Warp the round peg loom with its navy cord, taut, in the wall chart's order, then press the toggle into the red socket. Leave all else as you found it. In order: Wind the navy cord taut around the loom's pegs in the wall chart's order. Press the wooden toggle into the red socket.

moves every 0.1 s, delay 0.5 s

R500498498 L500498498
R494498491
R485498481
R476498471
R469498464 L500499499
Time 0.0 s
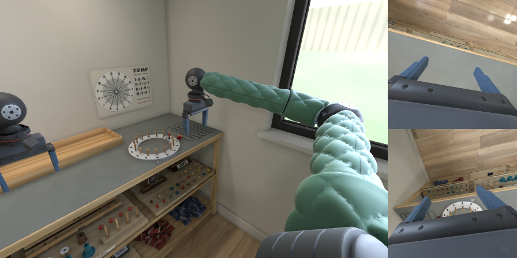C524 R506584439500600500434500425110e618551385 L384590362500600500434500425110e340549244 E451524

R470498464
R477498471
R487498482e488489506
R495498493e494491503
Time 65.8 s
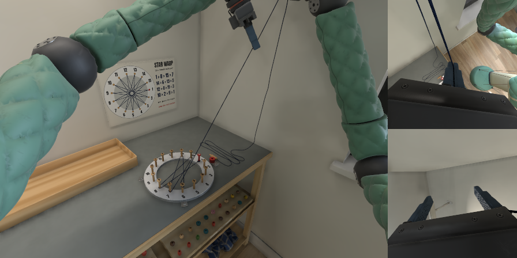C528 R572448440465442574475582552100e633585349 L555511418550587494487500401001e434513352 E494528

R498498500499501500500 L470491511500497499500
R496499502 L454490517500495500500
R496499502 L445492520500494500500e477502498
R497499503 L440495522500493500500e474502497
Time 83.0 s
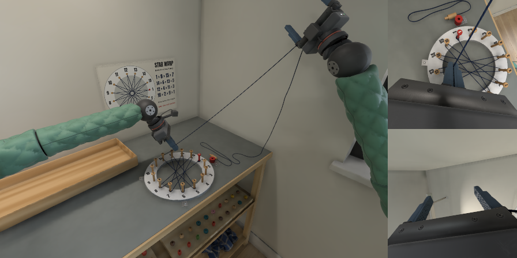C528 R583483418464443574476582552100e650616322 L484614423550586505508501400000e364572334 E494528

R503494497 L506473498
R505493496 L511461497e513484511
R504493497 L516454497500501500500e515480512
R504493497 L526451495500503500500e522479516
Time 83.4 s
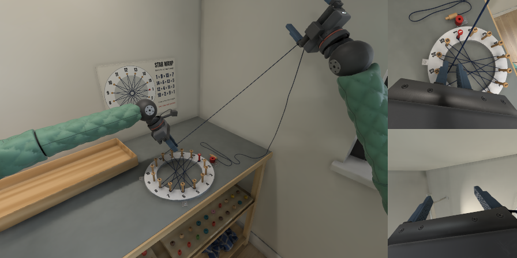C528 R583483418465443574476582552100e651615322 L483614423550586505509500400041e364572333 E494528

R503493497 L533454494500505500500e530480520
R503493498 L540453493500505500500
R503493497 L542453493500505500500
R503494497 L541455492500506500500
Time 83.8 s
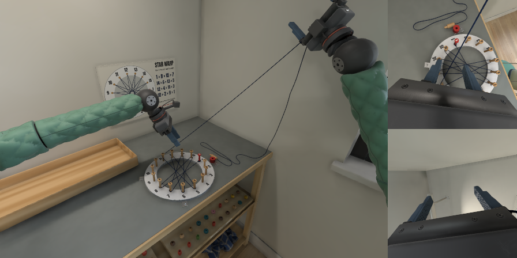C528 R585481418465443574476582552100e653613321 L488599423550586504508500400050e367565336 E494528

R502493497 L542452492500506500500
R502493497 L541455492500505500500e542477517
R502494497 L541454492500505500500e543476515
R502494497 L541453492501505500500e545477514
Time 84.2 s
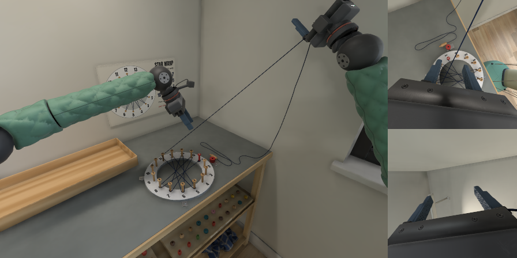C528 R587479417465443574475582552100e654611321 L505579420550587501501500400050e378555344 E494528

R502495497 L542453492501506499500e548478513
R502495497 L542455492500506499500e548478510
R502495498 L540460492500505500500
R501494498 L540468492
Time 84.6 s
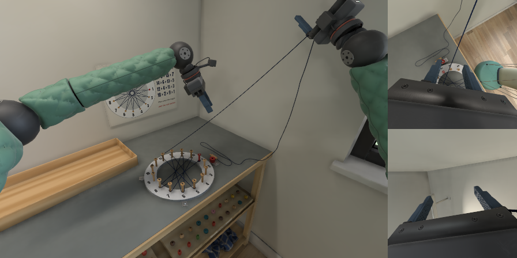C528 R589477417465443574476582552100e656609320 L523559418549587496492500400050e395543350 E494528

R501494497 L540478492500501499500
R501494498 L540484493
R501495498 L538487493
R501496497 L531487493501500500500e537492502
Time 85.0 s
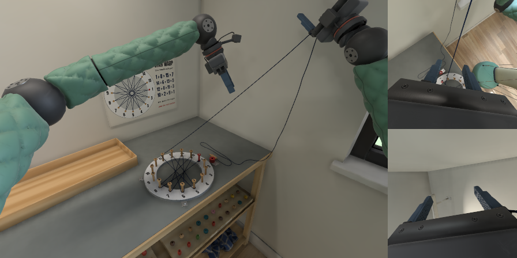C528 R590475416465443574476582552100e657607320 L542541415549587492484500401050e413532354 E494528

R501495497 L522486495501500500490e529491500
R500495498 L510490497
R499495498 L502496498500500500460
R500496498 L498499499500500500460
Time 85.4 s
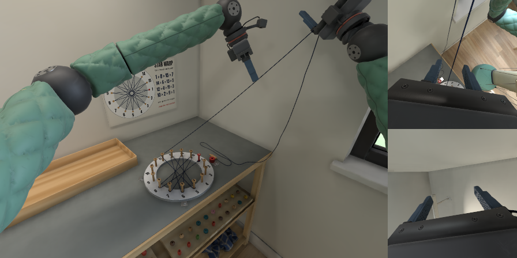C528 R591474416465443574476582552100e657606320 L559533412549586491482500402050e429527356 E494528

L498498499500500499473
R501497498
R501496498
L499499498
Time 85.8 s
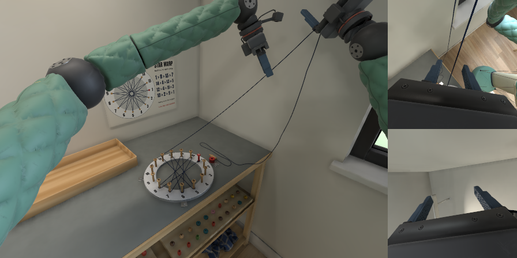C528 R592473416465443574476582552100e658605319 L566530411549587491482500402027e435524356 E494528

hold
hold
hold
hold
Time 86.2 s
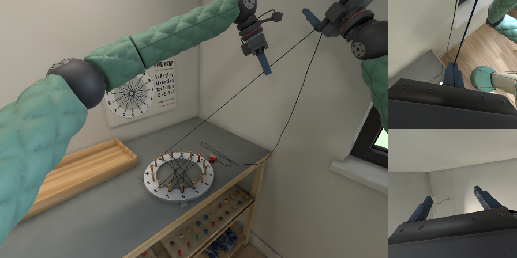C528 R593472416465443574475582552100e659604319 L566530411550586491482500402000e434524356 E494528

hold
hold
hold
hold
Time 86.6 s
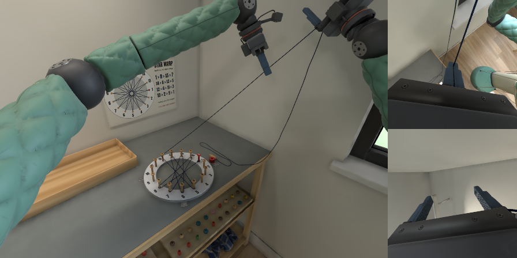C528 R593472416465443574476582552100e659604319 L566530411550586491482500402000e434524356 E494528

R499498498500501500500 L490495487
L482493473500501501500
R496498498500500500500 L476495459500503500500
L475499448500503500500e466507497
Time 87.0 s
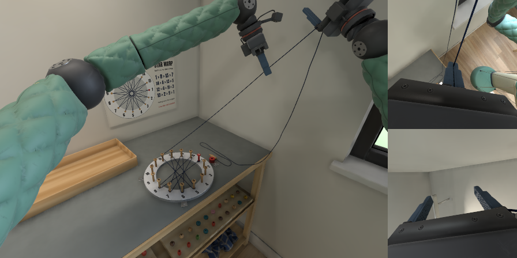C528 R593472416465443574476582552100e659604319 L566530411550586491482500402000e434524356 E494528

R498498499 L476502445500503500500e467506496
L478502447500504500500e471507496
R500499500 L482504457499503500500
L484508469
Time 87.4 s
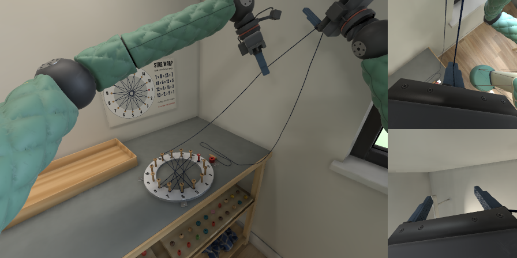C528 R592472415465443574476582552100e658605319 L559529401549587491481501402000e424525355 E494528

R498499500 L487518485
L487530498
R497498500 L485544506499499500500
L482554509500498500500e482533500
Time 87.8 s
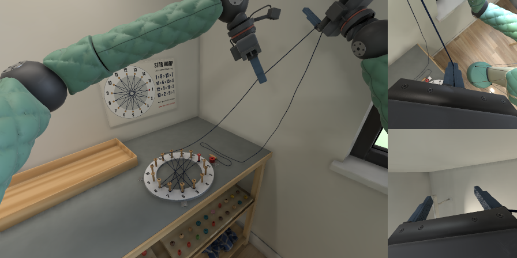C528 R593472416465443574476582552100e659605320 L551531380549587489477501403000e410526352 E494528

R498498499 L481559510500498500500
R498498498 L481559510500498500500
L481562510500497500500
R498499499 L481560509
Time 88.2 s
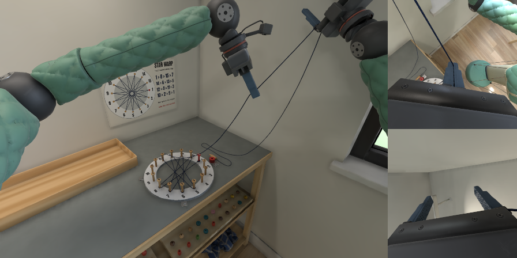C528 R592472417465443574476582552100e658605320 L545544378549586489477500403000e402534352 E494528

L482553506500498501500e485530495
R498498500 L485547500
R498499499 L487546491
R496501498 L487550482
